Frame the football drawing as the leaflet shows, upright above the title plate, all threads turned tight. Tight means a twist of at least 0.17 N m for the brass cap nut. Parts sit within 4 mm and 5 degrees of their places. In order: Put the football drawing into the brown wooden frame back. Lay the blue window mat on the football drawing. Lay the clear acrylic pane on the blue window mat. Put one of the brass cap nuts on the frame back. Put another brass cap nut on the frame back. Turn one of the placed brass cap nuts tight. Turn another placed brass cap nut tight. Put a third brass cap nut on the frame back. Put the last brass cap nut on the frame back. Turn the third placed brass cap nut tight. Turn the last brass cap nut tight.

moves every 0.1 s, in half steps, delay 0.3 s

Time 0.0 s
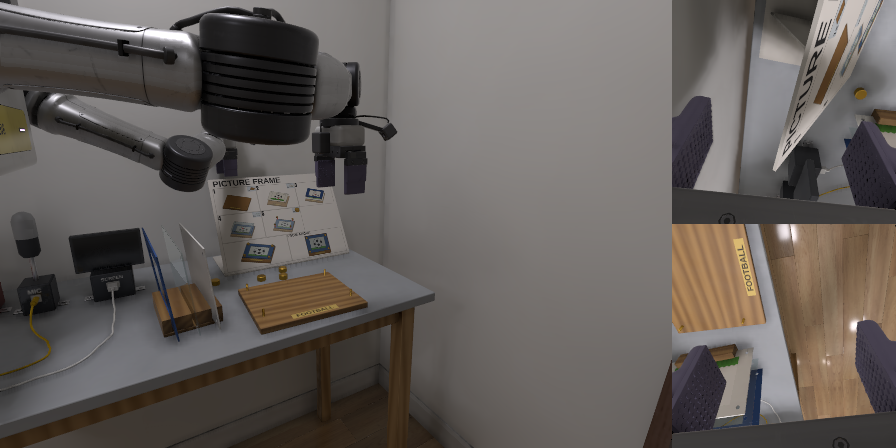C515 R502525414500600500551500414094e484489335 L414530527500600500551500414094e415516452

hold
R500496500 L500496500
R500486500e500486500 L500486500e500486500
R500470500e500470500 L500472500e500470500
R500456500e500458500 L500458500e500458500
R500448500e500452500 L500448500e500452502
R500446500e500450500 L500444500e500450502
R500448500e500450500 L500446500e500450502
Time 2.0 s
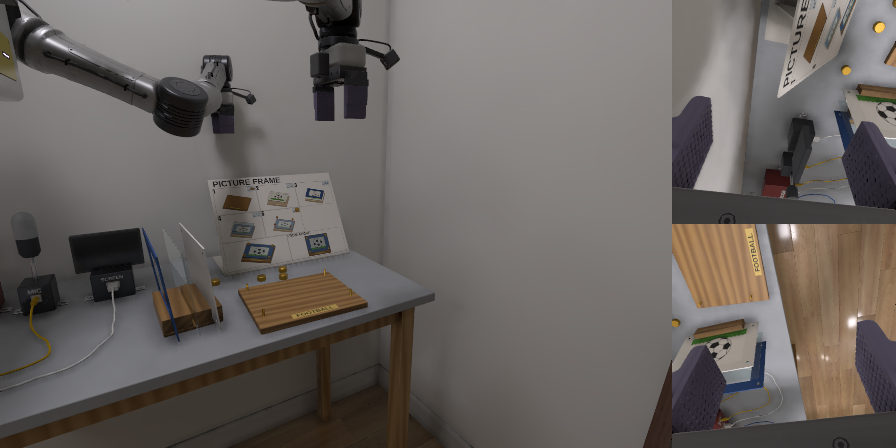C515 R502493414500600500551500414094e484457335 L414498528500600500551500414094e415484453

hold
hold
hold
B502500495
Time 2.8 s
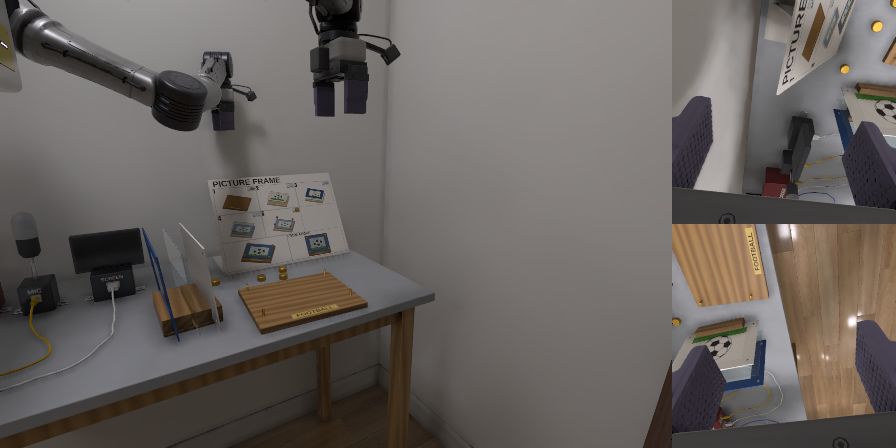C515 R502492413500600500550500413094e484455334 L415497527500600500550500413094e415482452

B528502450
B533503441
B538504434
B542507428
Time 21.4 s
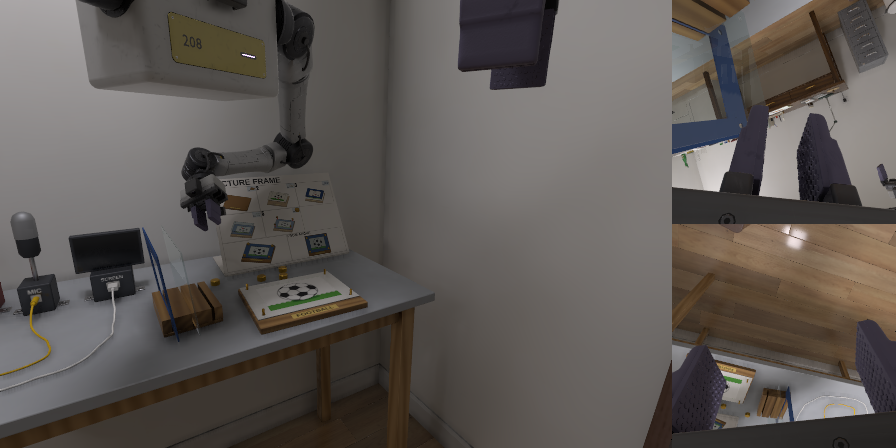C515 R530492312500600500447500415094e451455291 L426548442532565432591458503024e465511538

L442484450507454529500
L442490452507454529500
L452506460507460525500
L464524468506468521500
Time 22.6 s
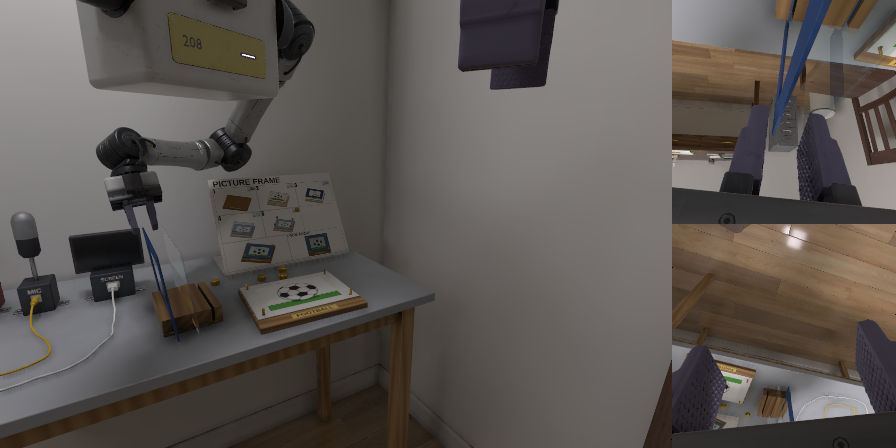C515 R529492312500600500447500415094e451455291 L404547422536585461583490555024e422511514

L502518502
L505538503
L507552503
L505552503
L503538504
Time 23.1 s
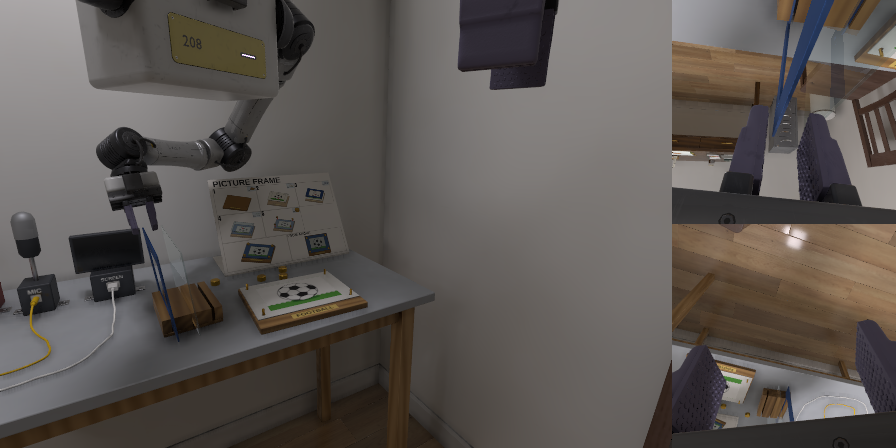C515 R529492312500600500447500415094e451455291 L404548422536585461583490555024e422511514

L500522502
hold
hold
L502500500
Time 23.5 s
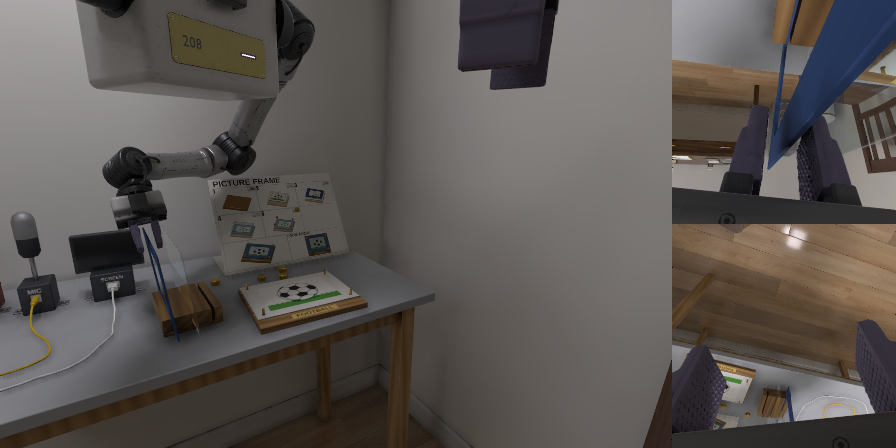C515 R529492312500600500447500415094e451455291 L405557423536585461583490555024e425513514

L502500500500500500476
L500502500
hold
hold
hold
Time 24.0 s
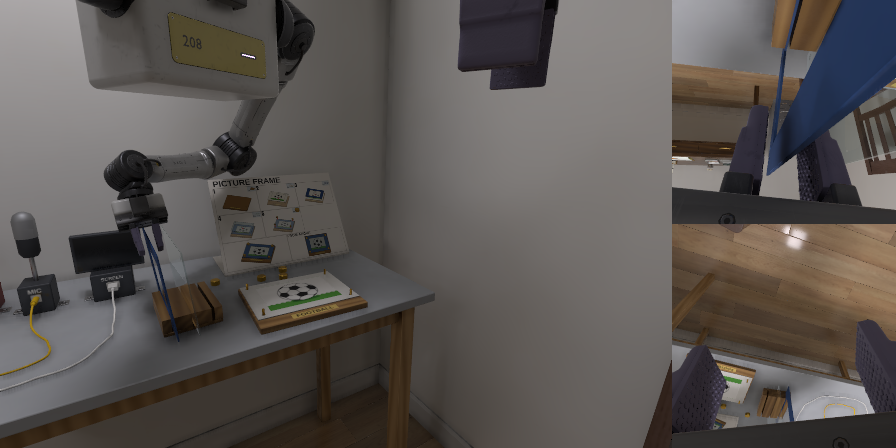C515 R529492312500600500447500415094e451455291 L405558423536585461583490555024e425514513

hold
hold
L500500500
hold
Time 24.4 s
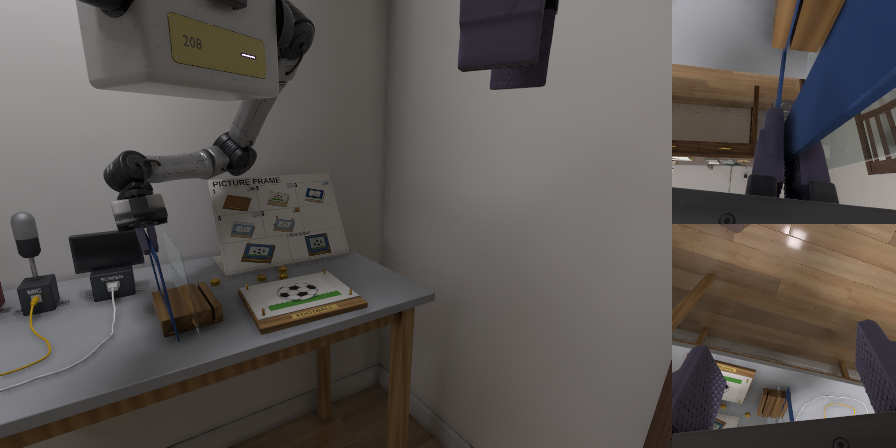C515 R529492312500600500447500415094e451455291 L405559423536585461583490555003e425514513

hold
L498480498
L496458499
L493434497
L489420494500500498500
L478408492504500491500
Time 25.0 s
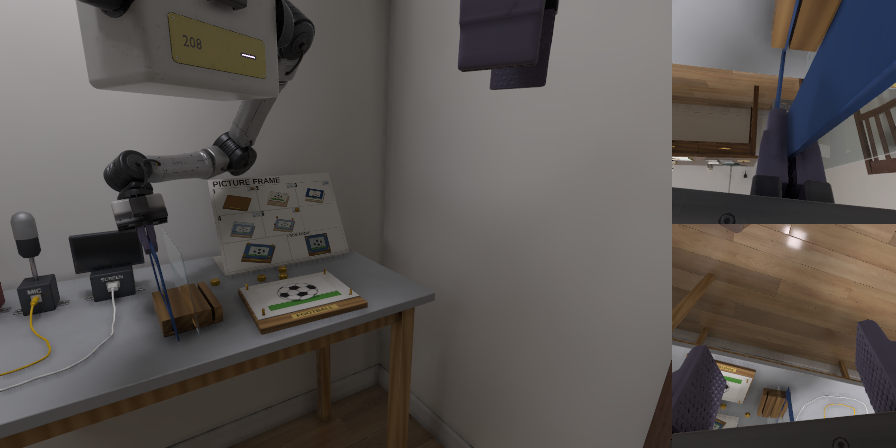C515 R530492312500600500447500415094e451455291 L405558423536585461583490555002e425513514

L463404488511500484500
L449398487516498475500
L443396486517498470500e421450447
L441398487517500470500
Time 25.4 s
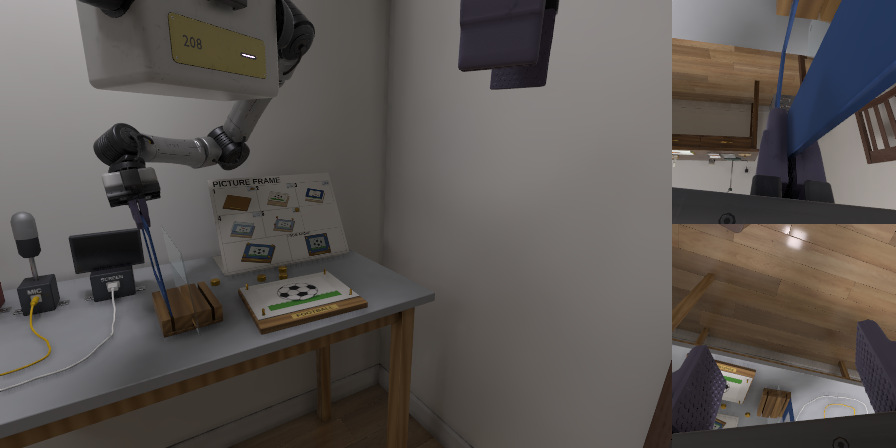C515 R530492312500600500447500415094e451455291 L403542422538584462583488555002e419509514

L450406491515502471500
L474426505510512466500
L506452521505524462500
L538486540499534464500
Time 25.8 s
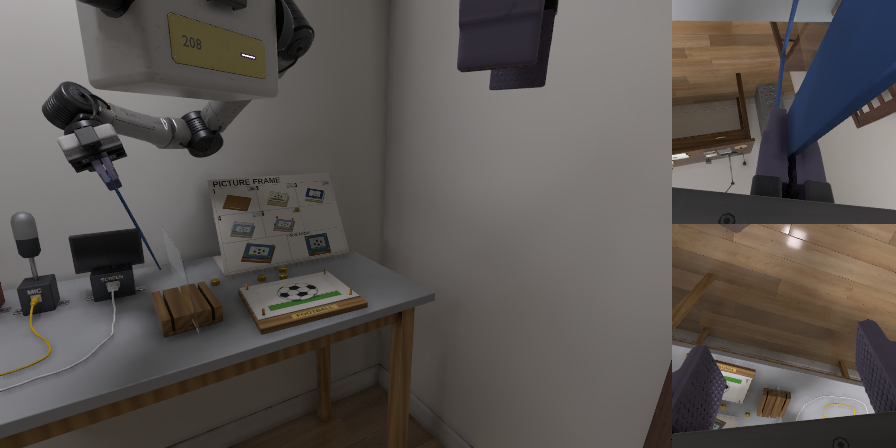C515 R529492312500600500447500415094e451455291 L391521419554580472578466553002e403498504

L558508550496540466500
L571526554494544467500e609562584
L577534553494546469500e627562582
L583546552495546471500
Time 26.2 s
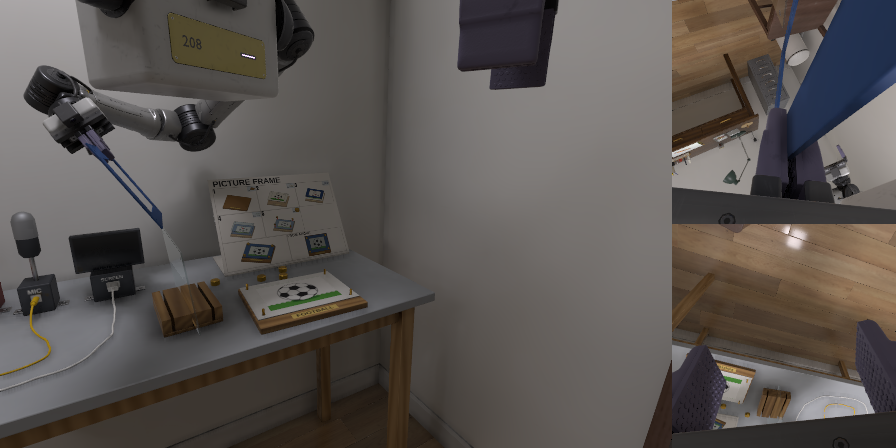C515 R529492312500600500447500415094e451455291 L391510423567566466574446540002e402497506

L585556551495546474500
L586564549496544478500
L586566545498542480500
L585568543498542480500e661504547
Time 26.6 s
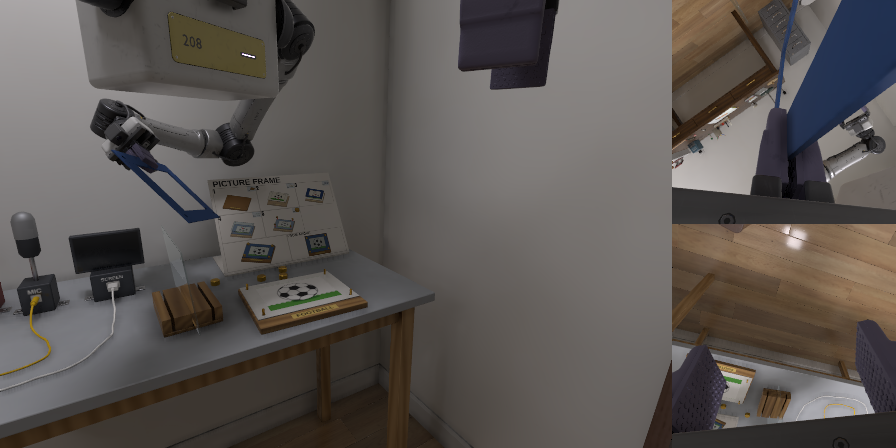C515 R529492312500600500447500415094e451455291 L406517433565549442570431519002e427508523

L585568543498542480500e662492539
L585572543498542480500e656478532
L583572544498542480500e643466526
L581574544498542478500
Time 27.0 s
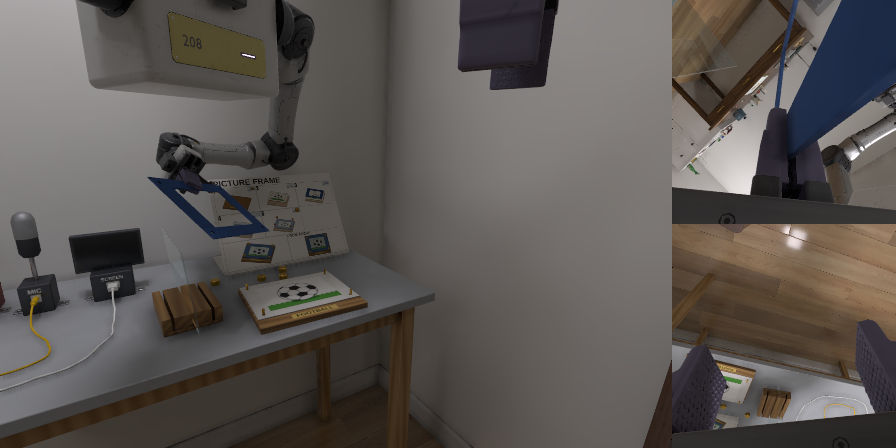C515 R529492312500600500447500415094e451455291 L424530443550539423561421500002e459512536

L583574542496542478500
L581576540496542478500
L580576538496542476500
L578576538496542476500
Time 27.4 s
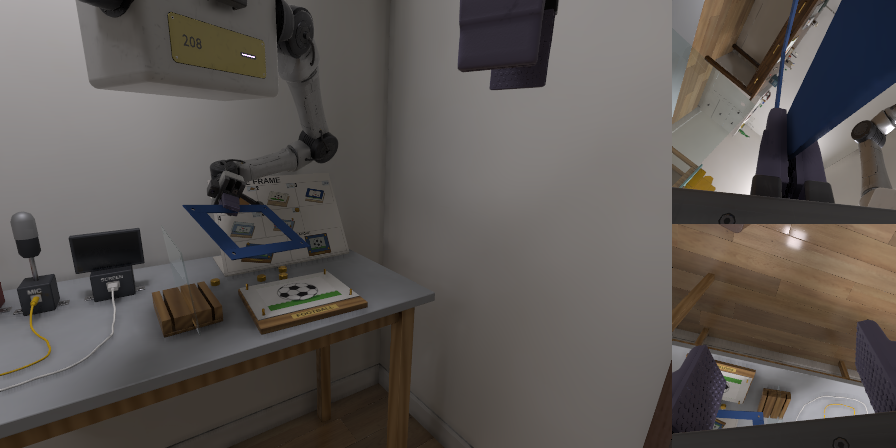C515 R529492312500600500447500415094e451455291 L441545452530532410547413485002e489506541

L574574537496540478500
L556570528497530482500
L536562518498520488500e527512473
L518556509499510494500
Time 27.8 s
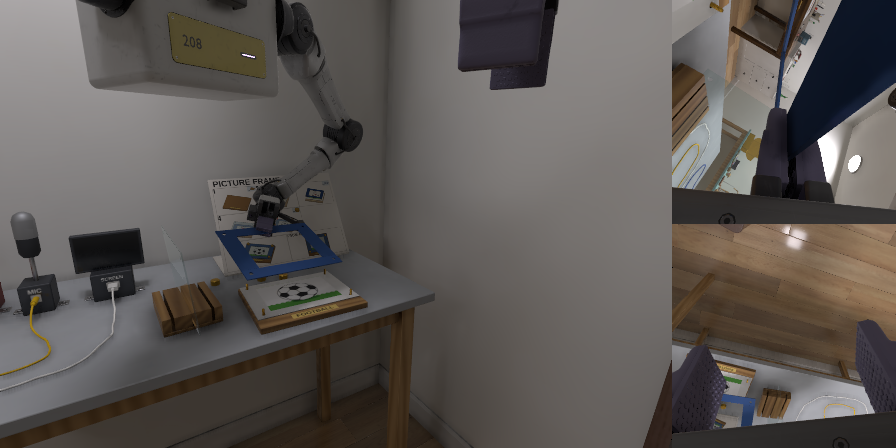C515 R529492312500600500447500415094e451455291 L457560460506525403526406477002e507498541

L511552504499506496500
L502538502
L500522500
L500510500
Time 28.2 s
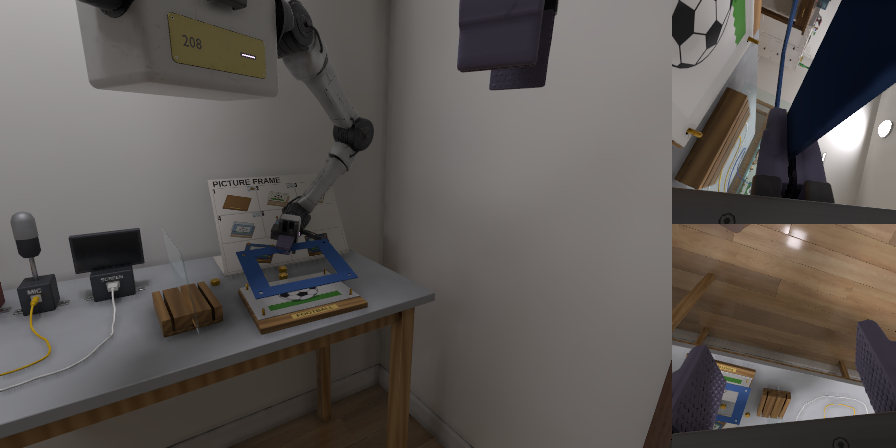C515 R529492312500600500447500415094e451455291 L466574464492524403513404476002e514499536

hold
hold
L500500500
hold
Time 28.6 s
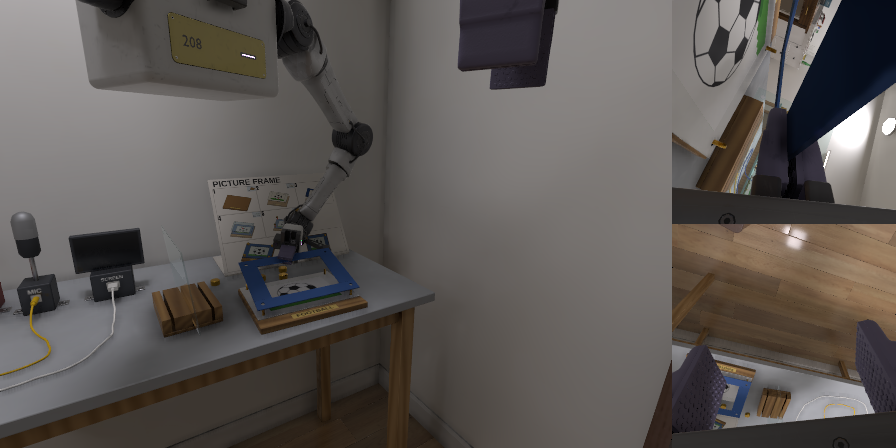C515 R530492312500600500447500415094e451455291 L467579465491524403512404475002e513503534

hold
L500506498
L500512498
L500514498
L500514500
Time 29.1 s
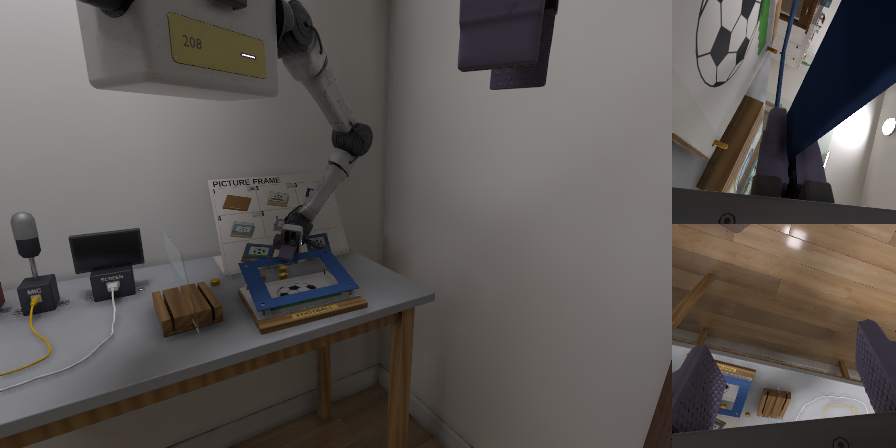C515 R529492312500600500447500415094e451455291 L467579465491524403512404475002e513503533

L500514502
L500512500
hold
L500502500
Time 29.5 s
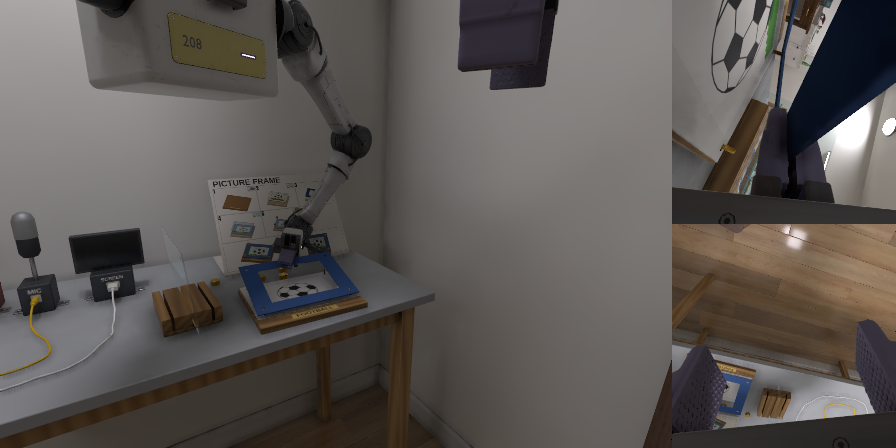C515 R529492312500600500447500415094e451455291 L467582464491524403512404475002e512504532

hold
hold
L500500500500500500522
hold
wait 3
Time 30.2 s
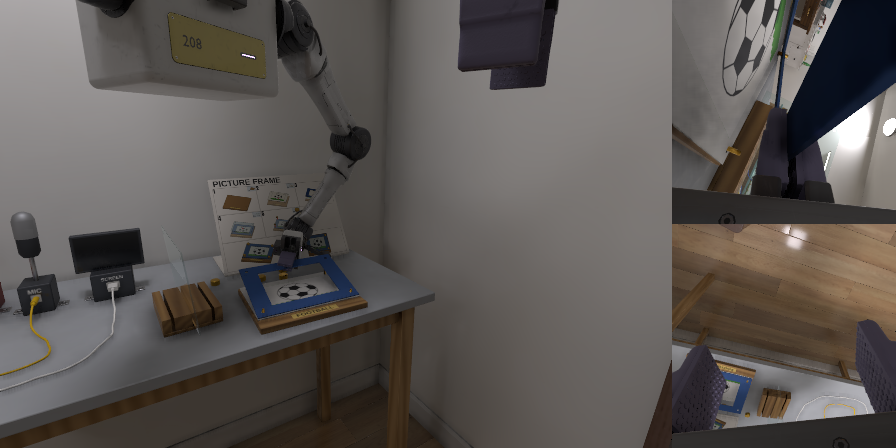C515 R529492312500600500447500415094e451455291 L467584464491524403512404475002e511505531

hold
L500502502502500502500
L495510507512500508500
L492518514525500514500
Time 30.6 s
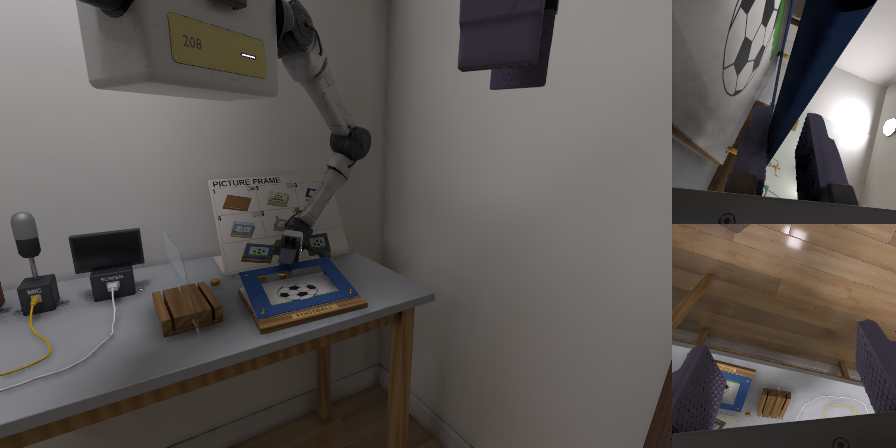C515 R529492312500600500447500415094e451455291 L467584464491524403512404475024e511505531

L490520520532500517500
L488518525531500515500
L486512525520500510500
L486508523511500506500
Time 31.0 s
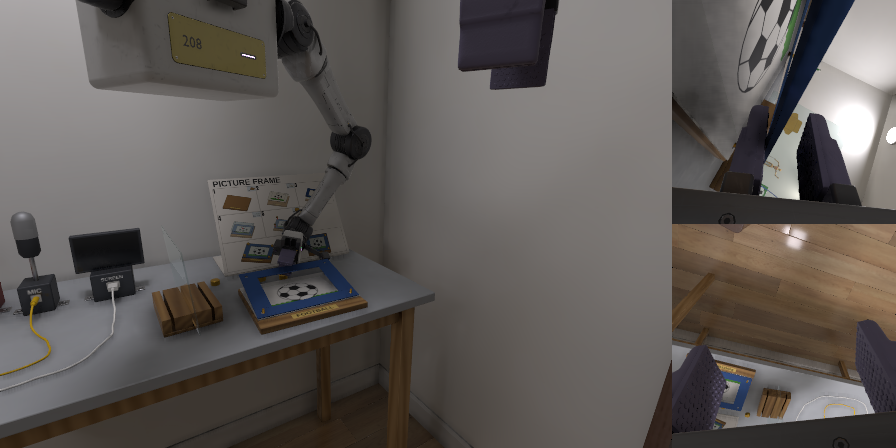C515 R529492312500600500447500415094e451455291 L466586466490531405517407468024e512504532

L490504520505500503500
L491502518
L496500511
hold
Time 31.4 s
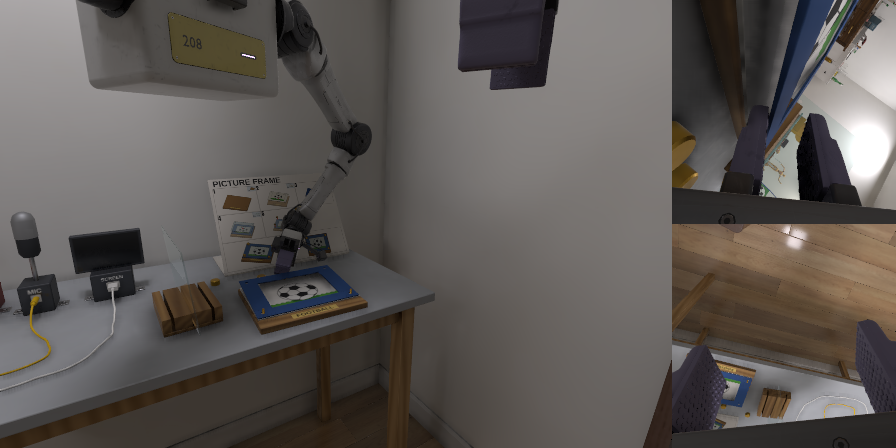C515 R529492312500600500447500415094e451455291 L463588471487545411524415454024e512502535

hold
L500480500
L496458501500498502500
L491440498504486509500
